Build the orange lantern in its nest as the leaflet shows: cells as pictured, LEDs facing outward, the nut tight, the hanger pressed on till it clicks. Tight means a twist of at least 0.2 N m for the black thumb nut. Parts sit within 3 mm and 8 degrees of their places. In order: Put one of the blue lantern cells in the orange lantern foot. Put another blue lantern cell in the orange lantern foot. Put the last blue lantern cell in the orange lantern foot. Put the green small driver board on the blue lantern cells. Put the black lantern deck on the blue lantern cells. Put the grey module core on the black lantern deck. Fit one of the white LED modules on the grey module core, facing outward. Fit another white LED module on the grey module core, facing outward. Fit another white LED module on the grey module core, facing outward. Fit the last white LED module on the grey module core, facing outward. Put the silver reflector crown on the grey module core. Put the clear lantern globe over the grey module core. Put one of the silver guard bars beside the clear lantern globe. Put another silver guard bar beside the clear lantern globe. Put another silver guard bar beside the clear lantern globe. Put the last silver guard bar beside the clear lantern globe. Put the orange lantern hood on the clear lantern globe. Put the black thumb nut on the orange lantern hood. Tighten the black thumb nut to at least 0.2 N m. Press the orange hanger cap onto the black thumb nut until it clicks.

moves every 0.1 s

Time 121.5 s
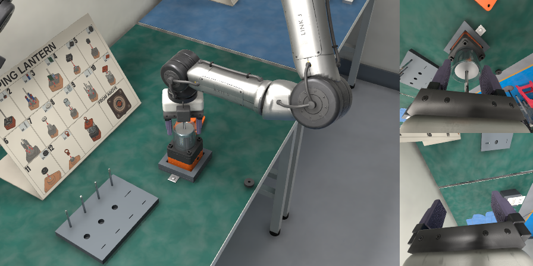C544 R389674432500600500588500453094e381657508 L489731489500600500600500504065e558672448

hold
hold
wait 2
L500492500
L500482500
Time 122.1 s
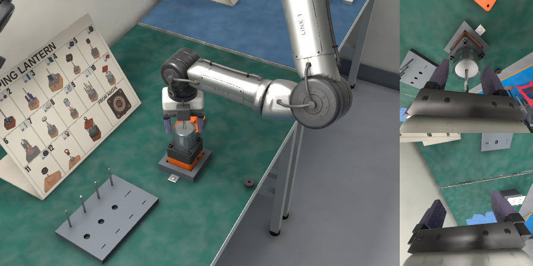C544 R389674432500600500588500453094e381657508 L489729489500600500600500504067e558672448

L500468500
L499459499e496492490
L492457496e487492487
L481463492500501500500
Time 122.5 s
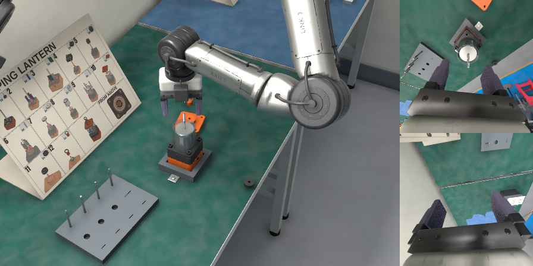C544 R389674432500600500588500453094e381657508 L487713488500600500600500504067e556669444

L466483487500502500500
L455503483500503500460
L450517481500503500460
L449519480500504500460e460500498
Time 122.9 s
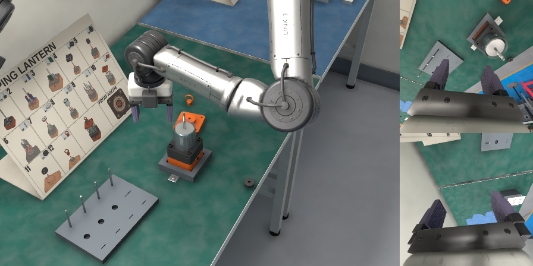C544 R389674432500600500588500453094e381657508 L471713482500600500600500500067e543669441

L450520480500504500500e460498498
L450520480500503500500e461498501
L452523481500503501462e463500505
L457527483500503501500e467501508
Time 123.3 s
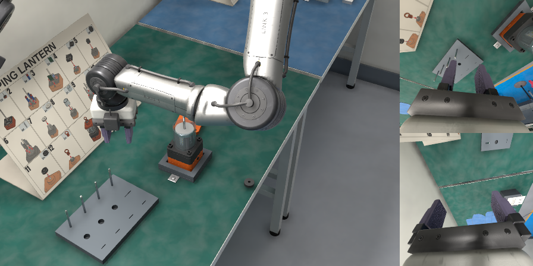C544 R389674432500600500588500453094e381657508 L449723472500600500600500495036e526669442

L472534489e478505510
L488538495e490508512
L499534499
L501524500
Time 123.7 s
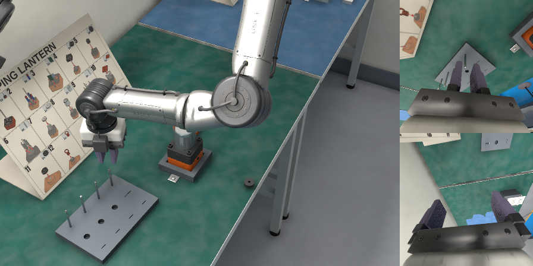C544 R389674432500600500588500453094e381657508 L444737470500600500600500494020e519671446

L501512500
L501504500
hold
hold
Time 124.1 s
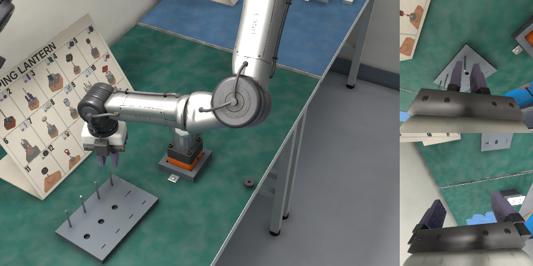C544 R389674432500600500588500453094e381657508 L444739470500600500600500494020e520672447

L500508501
L500515501
L500518501
L500516500
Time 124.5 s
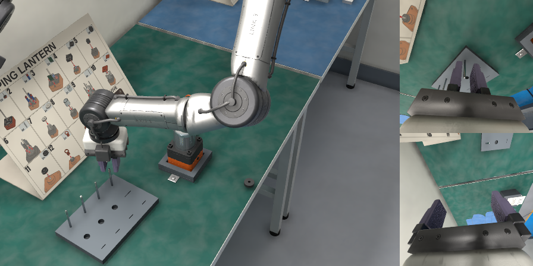C544 R389674432500600500588500453094e381657508 L444745470500600500600500494020e519674449

L499510500
hold
hold
L500500499500500500480
hold
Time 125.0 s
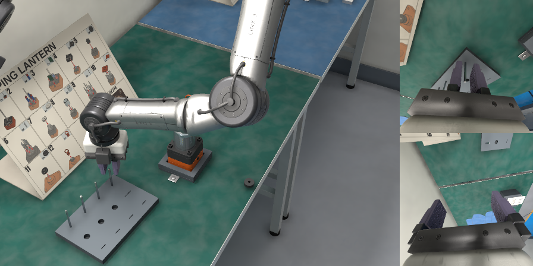C544 R389674432500600500588500453094e381657508 L444746470500600500600500494020e519674450

L500500500
hold
hold
hold
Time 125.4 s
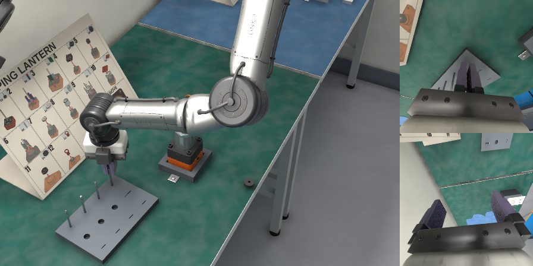C544 R389674432500600500588500453094e381657508 L444746470500600500600500494004e519674450

hold
hold
hold
hold
L500491500
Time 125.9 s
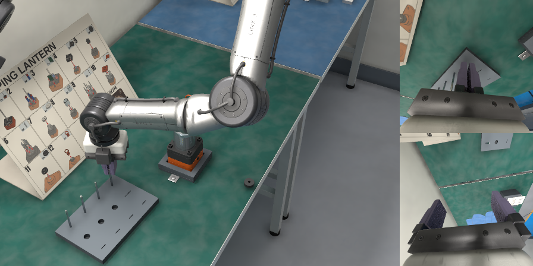C544 R389674432500600500588500453094e381657508 L444746470500600500600500494004e519674450

L500481500
L501467500e503490486
L505459503e506488484
L518460512500498500500e515493487
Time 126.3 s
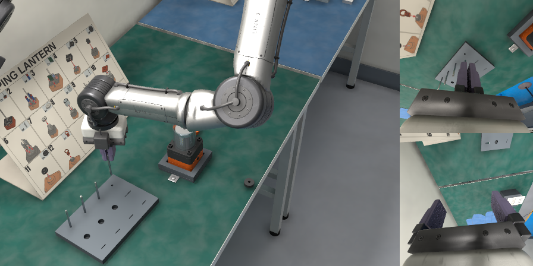C544 R389674432500600500588500453094e381657508 L445732471499600500600501494004e520671446

L533467523500497500500e525500493
L543473531500496499500e530504498
L544475532500495499500e530505502
L543475531500495499500e528505504
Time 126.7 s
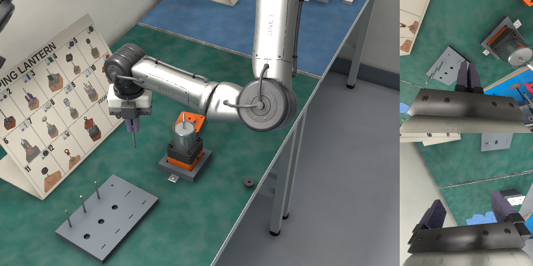C544 R389674432500600500588500453094e381657508 L459721482499600500600501499004e532672444

L544476531500496499500e527505505
L544476532500496500500e526506507
L543479532500495500500e525507510
L540489529500495499500e524508512
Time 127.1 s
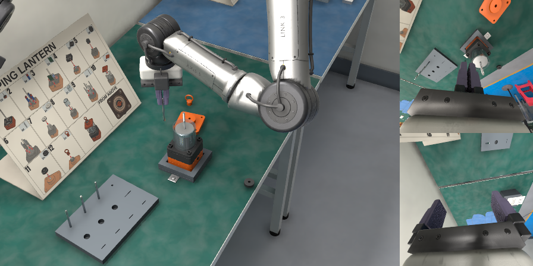C544 R389674432500600500588500453094e381657508 L477711495499600500600501506004e543674447

L534504525500496499500e524507513
L521523515e520506511
L508536506e513504508
L501535500
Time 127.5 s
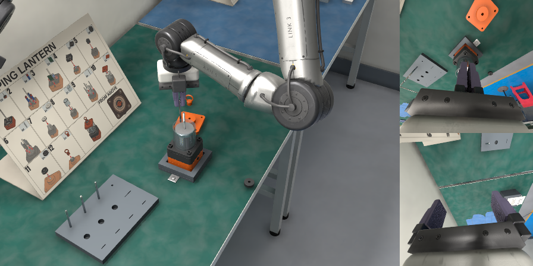C544 R389674432500600500588500453094e381657508 L486721502500600499600500509004e550677452

L499524500
L500512500
hold
hold
hold
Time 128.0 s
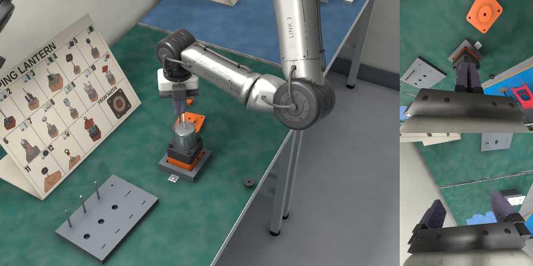C544 R389674432500600500588500453094e381657508 L486725502500600500600500509004e551677453

L500502500
L500505500
L500507500
L500506500
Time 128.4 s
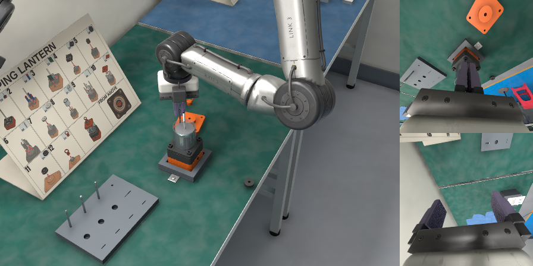C544 R389674432500600500588500453094e381657508 L486727502500600500600500509004e552677453

L500504500
hold
hold
hold
L500505500
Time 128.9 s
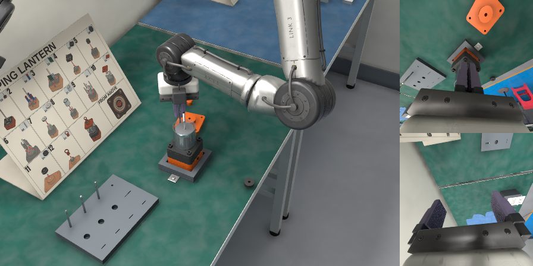C544 R389674432500600500588500453094e381657508 L486728502500600500600500509004e552678454

L500510500
L500508500
hold
hold
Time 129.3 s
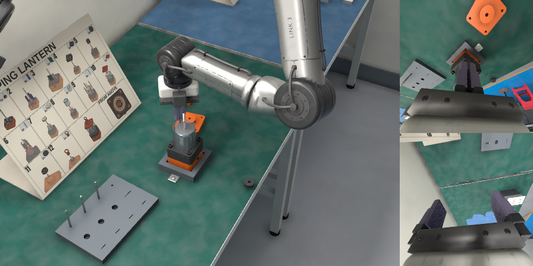C544 R389674432500600500588500453094e381657508 L486731502500600499600500509004e552678454

L500501500
hold
L500501500501500500511
hold
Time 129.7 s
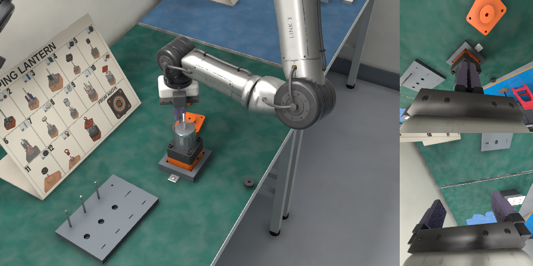C544 R389674432500600500588500453094e381657508 L486731502500600499600500509004e552678454

hold
hold
hold
hold
hold
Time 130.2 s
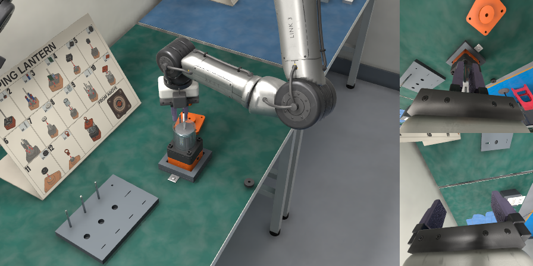C544 R389674432500600500588500453094e381657508 L486731502500600500600500509015e552678454

hold
L500492500
L499483500e496497494
L498471498500501500500e493495491
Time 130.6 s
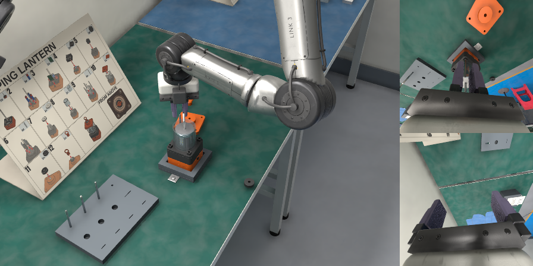C544 R389674432500600500588500453094e381657508 L486726502500600500600500509015e552677453

L494465494499503500505e490494489
L483473483500509500500e482491483
L470487472500515500500e474486477
L462501464500518500500e472484476
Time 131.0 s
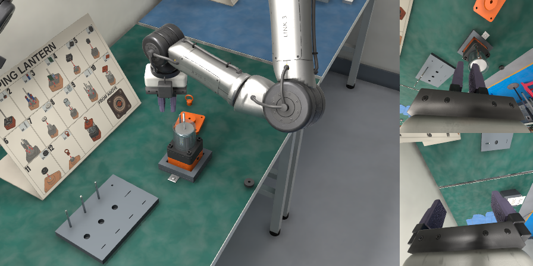C544 R389674432500600500588500453094e381658508 L477717493500600500600500494020e545673446

L461509463500518500500e473483480
L462515463500518500500e474484483
L463516463500519500500e473485485
L463517464500519500500e473486488
